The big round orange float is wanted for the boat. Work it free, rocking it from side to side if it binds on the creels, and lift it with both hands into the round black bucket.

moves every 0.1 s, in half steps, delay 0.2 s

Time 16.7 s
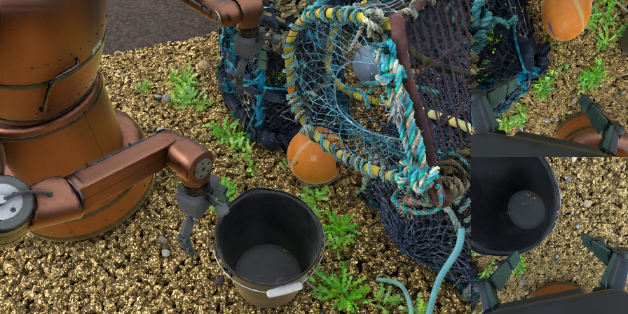C548 R467737401500600500447500415138e393648357 L499730539500600500447500415138e436669602

hold
L503498491500496494500
L508496478497490486500
L511498463497484478500
L514500453496478470500
L516504446497474465500
L517508444496472463500
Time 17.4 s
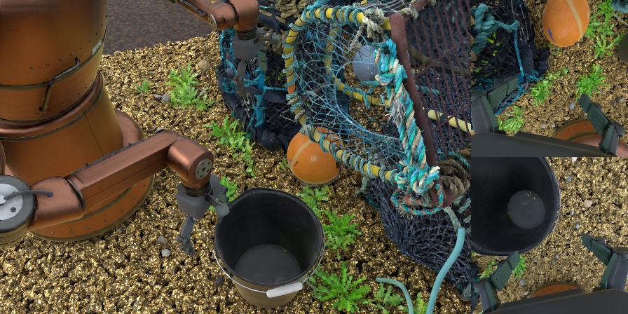C548 R467737401500600500447500415138e393648357 L501730536508600499453503412138e434671600

L519512443495474461500
L519516443495474461500
L517520444495474461500
L517526444495472461500
L519530443495474461500
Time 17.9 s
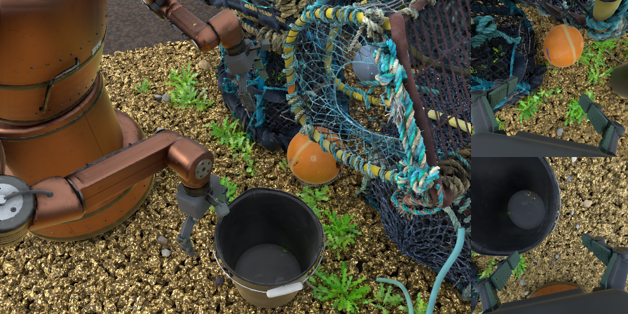C548 R467737401500600500447500415138e393648357 L505732524534594501473511404138e427680592

L519534443495474461500
L519540443495474461500
L516544442495474461500
L516548442495474461500
L516552442495474461500e476530422
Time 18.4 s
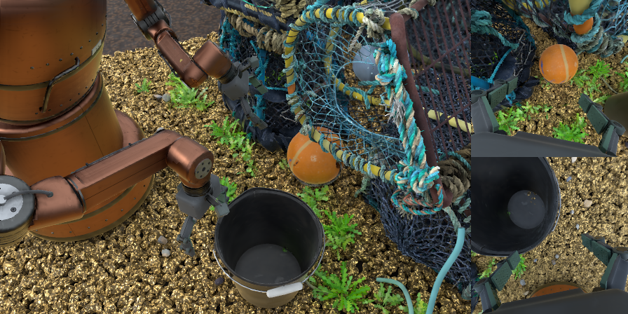C548 R467737401500600500447500415138e393648357 L508739512557582507496512401138e418690578

L515558444496474463500e486528420
L517564446496474463500e495524417
L514566447494476464500e503522417
L515562451495478466500
L511554456495482472500
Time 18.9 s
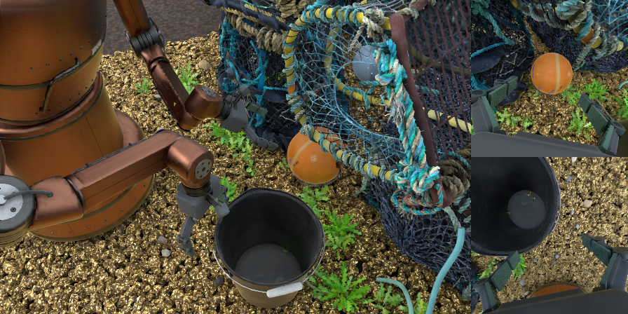C548 R467737401500600500447500415138e393648357 L512751500574564519519507402138e413697561

L511546465497486478500
L507532477497490484500
L504518488
hold
hold
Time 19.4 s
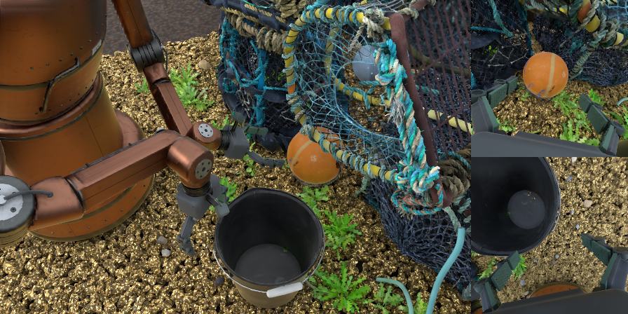C548 R467737401500600500447500415138e393648357 L514762492582550527531500405138e416700545

hold
L503500503
L527500512
L555502526
L587502538
L604502545
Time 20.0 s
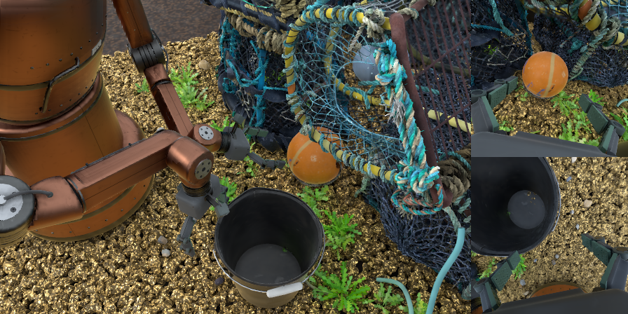C548 R467737401500600500447500415138e393648357 L515762492582550527531500405138e417700544

L615502548
L620502548
L617504547
L612504544e578480499
L598508539500500500500e572480495
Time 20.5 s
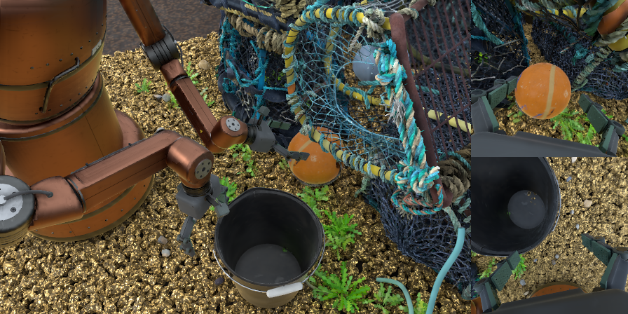C548 R467737401500600500447500415138e393648357 L536763501582550527531500405138e430699545

L582514531
L553522518
L527526510
L508520504
hold
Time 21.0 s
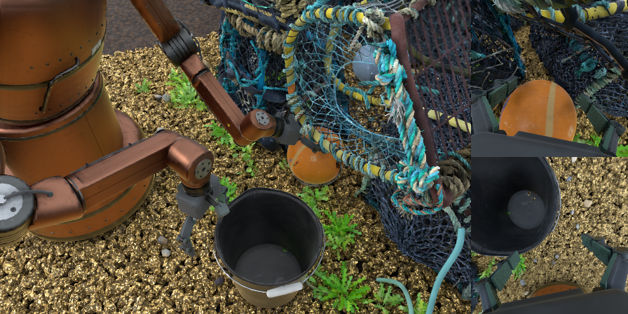C548 R467737401500600500447500415138e393648357 L556766508582550527532500405138e444695543

hold
L498500501500500500474
hold
hold
hold
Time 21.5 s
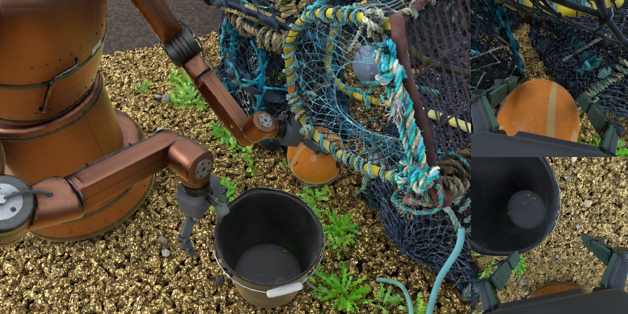C548 R467737401500600500447500415138e393648357 L557768509582550527531500405137e445694542

L499500498
hold
hold
hold
R500498500 L484506495
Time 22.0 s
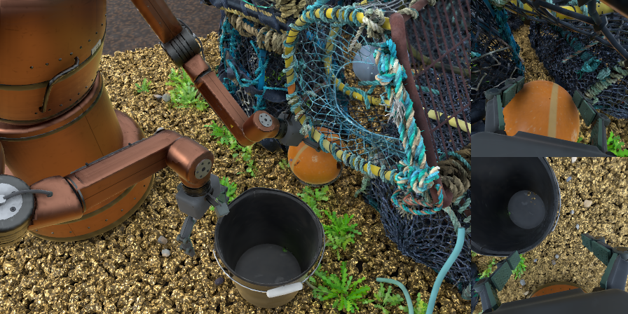C548 R467737401500600500447500415138e393648357 L558767509583549528532500405115e445694542

L469504489499500503500
L446502483
L429502478497500505500
L418504475496500508500
L415508474495500510500
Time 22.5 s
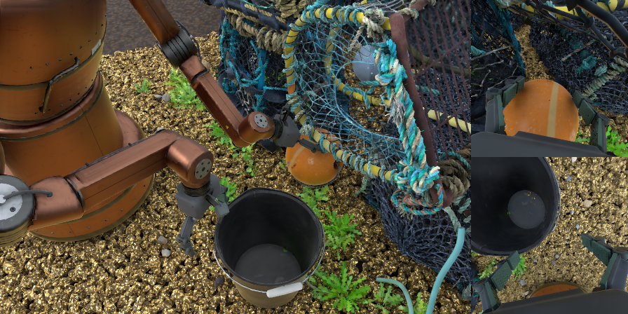C548 R467737401500600500447500415138e393648357 L553767507582549528532500405115e443695543

L413512473495500510500
L413514473494500513500
L413520473494500515500
L413524473492500520500e449508505
L408534472491500522500e450508502
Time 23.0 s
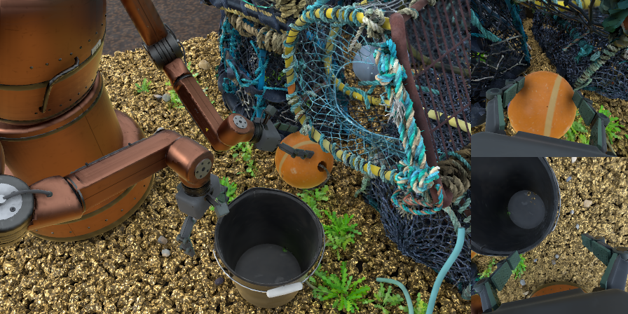C548 R467737401500600500447500415138e393648357 L536766501579555527531500405114e431698545

L406542473489500525500e450508502
L413548474488500527507
L423546479487500525521
L450518489489500518500
L478472492
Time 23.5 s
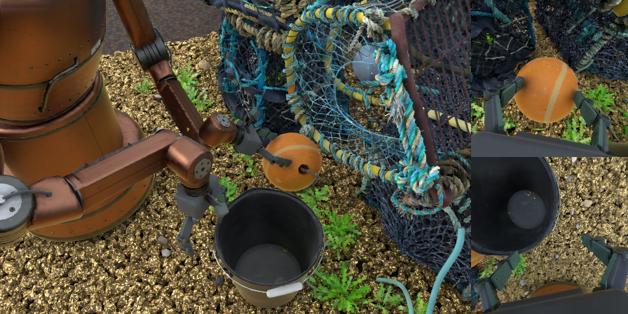C548 R467737401500600500447500415138e393648357 L517769495570567524531502405122e420700545

R500496500 L506436498496500499500
L522434508499500496500
L536448513503500495500
L541466516503500495500
L531484511
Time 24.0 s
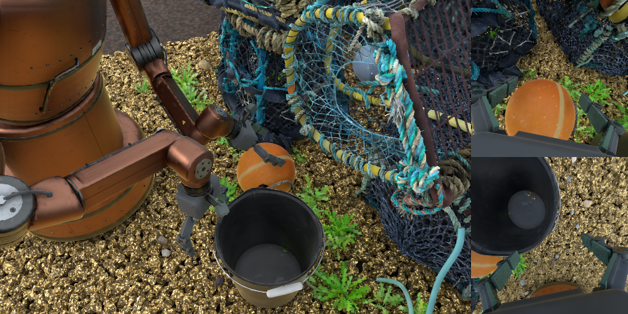C548 R467737401500600500447500415138e393648357 L515763495567571522531500405138e416700546

L516494505
hold
hold
hold
L500500500
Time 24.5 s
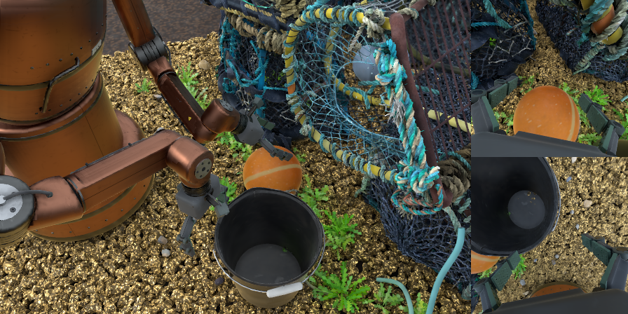C548 R467737401500600500447500415138e393648357 L520759496568570523531500405138e418700547

Le506498504
hold
hold
hold
hold
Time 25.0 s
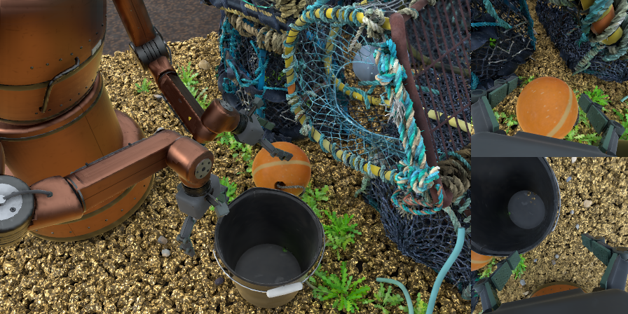C548 R467737401500600500447500415138e393647357 L520759496568570523531500405138e419700547

hold
hold
hold
hold
hold
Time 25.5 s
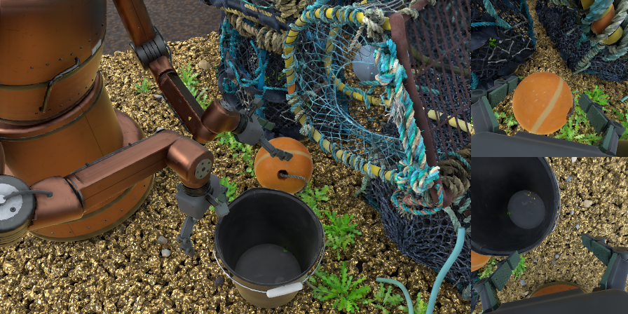C548 R467737401500600500447500415138e393647357 L520760496568570523531500405138e419700547

hold
hold
hold
hold
hold
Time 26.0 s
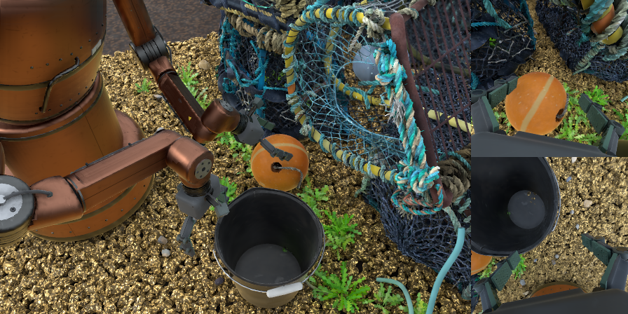C548 R467737401500600500447500415138e393647357 L520760496568570523531500405138e419700547

hold
hold
hold
hold
L501504508500490500500
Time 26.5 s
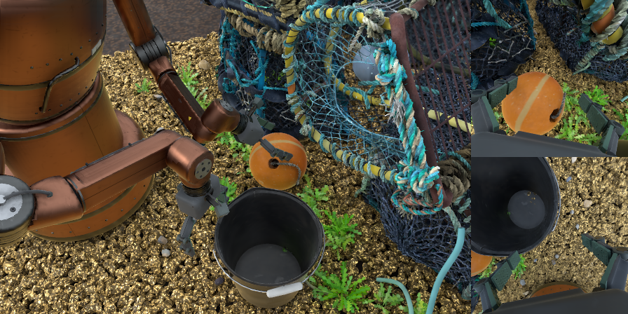C548 R467737401500600500447500415138e393647357 L520760496568570523531500405138e419700547

L499508517500480500500
L499516523500468500500
L498520526500464500500
L498522526500466500500
L498524524500470500500
L499526517500476500500
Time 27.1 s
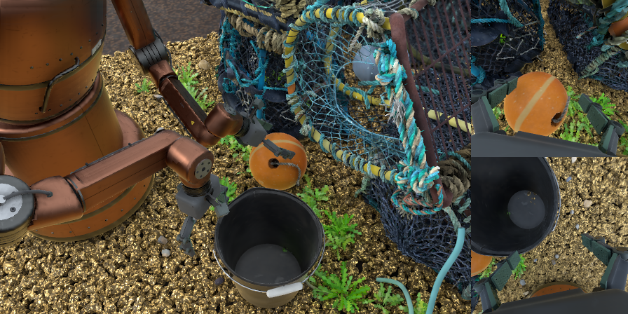C548 R467737401500600500447500415138e393647357 L520762500564570532545500411138e419700542

L498528511500484500500
L499520504
L499510504500496500500
L501502502
L500500500500500500474
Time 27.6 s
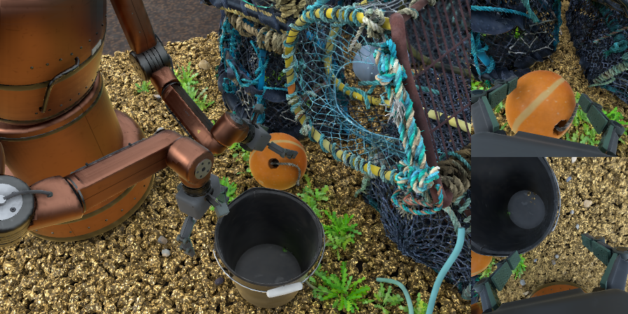C548 R467737401500600500447500415138e393647357 L520767503558570542559500419138e421700535

hold
hold
hold
hold
hold
hold
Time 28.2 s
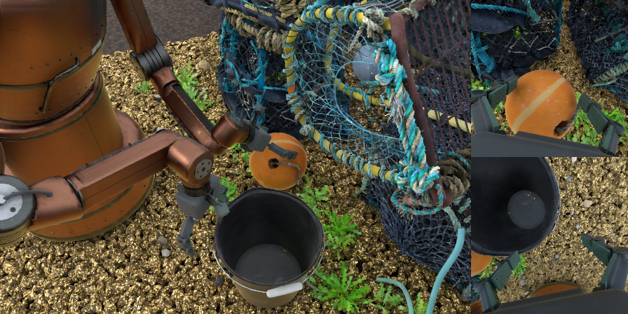C548 R467737401500600500447500415138e393647357 L520768503558570542559500419138e421700535

hold
hold
hold
hold
hold
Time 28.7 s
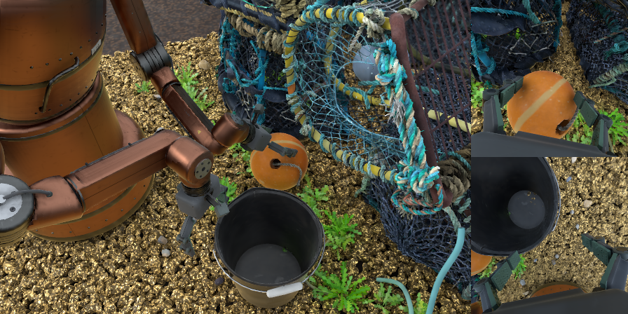C548 R467737401500600500447500415138e393647357 L520767503558569543559500419118e422700535

L494510500
L485510492
L470510481
L451512466497500503500
L433514453e467502484
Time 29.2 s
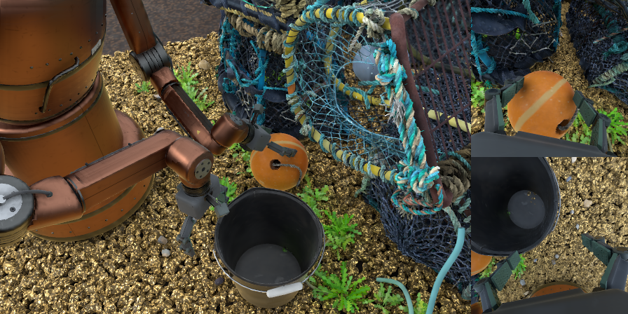C548 R467737401500600500447500415138e393648357 L519766503558569543559500419117e421700535

L423518446494500506500
L420522445491500510500
L423526448489500512500
R499498503 L432522453489500512522
R495492510499494498500 L447486467493504511500
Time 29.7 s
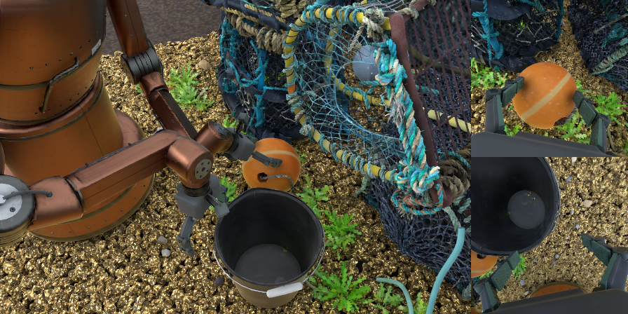C548 R467737401500600500447500415138e393648357 L505767492556572541559500419116e415700531

R489484523499488496500 L461442479498510507500
R484476533498480494500 L468412494504520507500e468500530
R482476540498478494500 L469416502511532509500
R482476542498476494500 L470440512516540509500
R483476544499474496500 L476462517518544509500
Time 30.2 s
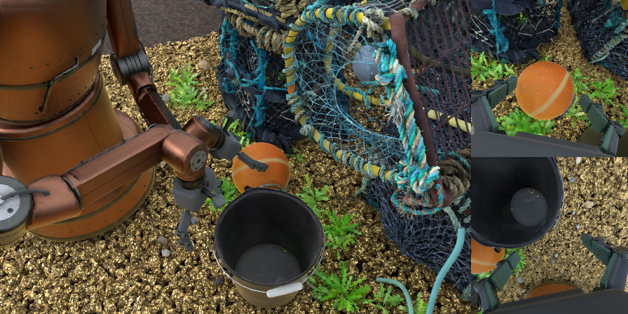C548 R465735405502600499454500411138e392647356 L495760487553577536553503415138e406700530

R486478545498474494500 L479482520518544509500
R486482545496474495500 L484494520518544511500
R488484544498474494500 L486498520516544511500
R489484544498474494500 L489500518516544511500e511492570
R489488544498474494500 L494500519516546509500
